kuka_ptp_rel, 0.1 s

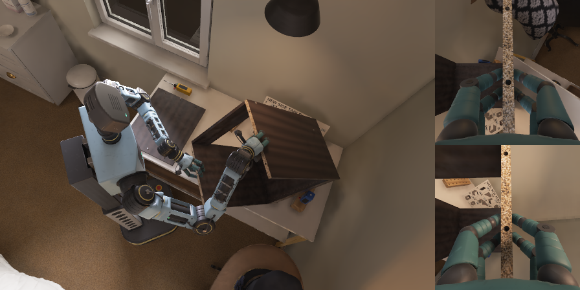R joints 50 32 -15 110 53 -82 29, 608 -171 1409, 75 44 -49, 58 -10 80, 7, tips 19 -13 130, 19 11 130, -19 11 131, -19 -12 131. L joints 27 24 -82 114 -12 -46 72, 369 -125 1067, 55 -67 -50, -58 12 -80, 7, tips 18 12 130, 19 -11 131, -19 -11 130, -19 12 131. Torso joints 930. Base. Camera 172 -528 2448, 22 34 -91, 92 -38 8

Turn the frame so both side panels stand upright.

R: PTP_REL {A1 2.18, A2 -0.71, A3 -0.70, A4 -2.28, A5 -0.44, A6 -1.27, A7 1.09}
R: GRIP(0.0)
L: PTP_REL {A1 3.10, A2 1.98, A3 -0.12, A4 2.43, A5 5.54, A6 -0.35, A7 -1.25}
L: GRIP(0.0)
